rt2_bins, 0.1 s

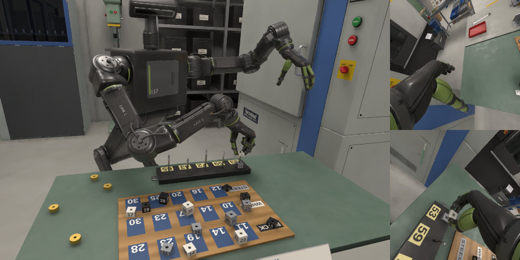R 428 114 90, 0 0 -100, 46 89 0, 19, tips 15 30 124, 24 64 125, 6 64 125, -10 43 56, -22 42 51. L 501 330 336, 0 0 -100, -100 0 0, 96, tips 15 12 123, 21 -106 124, 4 -106 125, -13 -107 122, -28 -104 102. Base. Camera 880 -625 480, -65 68 -34, 72 69 3

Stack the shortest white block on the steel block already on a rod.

0 128 128 119 128 128 128 243 127 128 128 128 128 128 128 128 128 128 128 128 128 128 128 128 128 128 128 128 128 0 128 128 128 128 128 128 128 128 128 128 128 128 128 128 128 128 128 128
